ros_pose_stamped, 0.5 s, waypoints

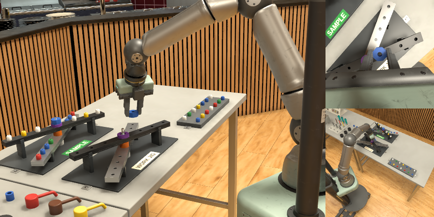R 524 272 945, 33 -8 -94, -23 -97 0, 31. Base. Camera -646 965 1422, 78 -54 -33, -58 -81 -4
pose: {position: {x: 0.5240, y: 0.2720, z: 0.9450}, orientation: {x: 0.978, y: -0.115, z: 0.173, w: 0.021}}
gripper: {position: 0.0305}
base: {forward: 0.0000, left: 0.0000, turn_left: 0.000}

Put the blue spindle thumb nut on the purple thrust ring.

pose: {position: {x: 0.5052, y: 0.3244, z: 0.9254}, orientation: {x: 0.981, y: -0.087, z: 0.173, w: 0.016}}
gripper: {position: 0.0205}
base: {forward: 0.0001, left: 0.0000, turn_left: 0.000}
